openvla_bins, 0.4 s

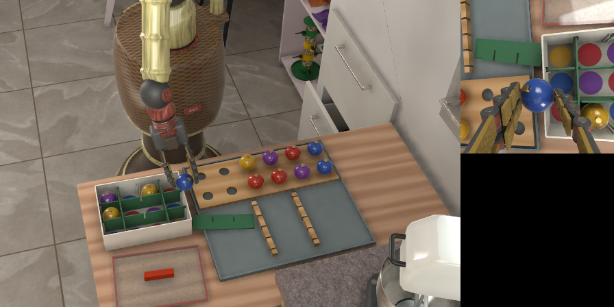R -131 66 1897, 22 80 56, -95 30 -5, 48. Base. Camera 1557, 3 -68 -73

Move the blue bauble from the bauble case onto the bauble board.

166 122 145 110 141 112 84 128 128 128
